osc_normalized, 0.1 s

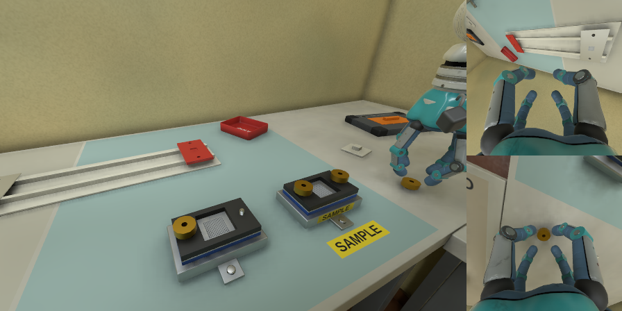R 414 -342 41, 1 0 -100, 100 -7 1, 38, tips 0 -26 123, 25 0 123, 0 26 123, -26 0 123. L 418 307 183, 52 -46 -72, -56 45 -69, 41, tips 0 28 123, 27 0 123, 0 -27 123, -27 0 123. Base. Head -6 29. Camera 167 -10 220, 87 -10 -48, -11 -99 0

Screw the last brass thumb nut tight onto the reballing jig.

[0.004, -0.001, -0.039, 0.000, 0.000, 0.000, 0.40, 0.000, 0.000, 0.000, 0.000, 0.000, 0.000, 0.000, 0.000, 0.000, 0.000, 0.000, 0.000, 0.000, 0.000, 0.000, 0.000, 0.000, 0.000, 0.35, 0.000, 0.000, 0.000, 0.000, 0.000, 0.000, 0.000, 0.000, 0.000, 0.000, 0.000, 0.000, 0.000, 0.000, 0.000, 0.000, 0.000]
